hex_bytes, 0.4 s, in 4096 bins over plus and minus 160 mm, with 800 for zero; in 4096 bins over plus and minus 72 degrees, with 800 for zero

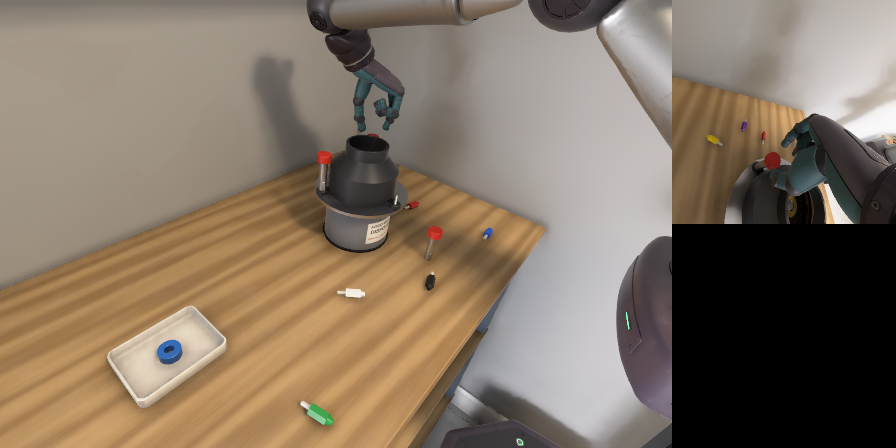R 102 265 725, 1 100 1, 95 -1 32, 23, tips 15 20 124, 15 73 125, 6 43 74, -10 40 66, -21 39 59. Base. Camera 483, 5 58 81, 100 -8 0

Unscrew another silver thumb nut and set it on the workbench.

8037F8902800800800C38800800800800800800800800800800800800800800800800800800
